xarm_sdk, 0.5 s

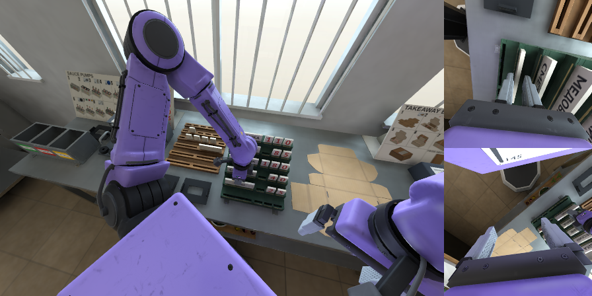R 258 -76 381, 0 0 -100, 0 100 0, 94. L 370 203 114, 0 0 -100, 85 52 0, 22. Base. Head 43 51. Camera 106 52 694, 46 43 -78, 68 -73 0
right.set_servo_cartesian([258.4, -75.7, 380.6, 179.9, -0.1, 180.0])
right.set_gripper_position(850)
left.set_servo_cartesian([370.2, 202.7, 113.9, 179.8, 0.1, 121.3])
left.set_gripper_position(198)
base.move(0.0, 0.0, 0.0)
head.move(43.1, 51.1)

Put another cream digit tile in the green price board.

right.set_servo_cartesian([257.7, -75.2, 381.0, 179.9, -0.1, 180.0])
left.set_servo_cartesian([362.3, 284.5, 166.1, 180.2, -0.3, 158.3])
base.move(0.0, -0.1, 0.0)
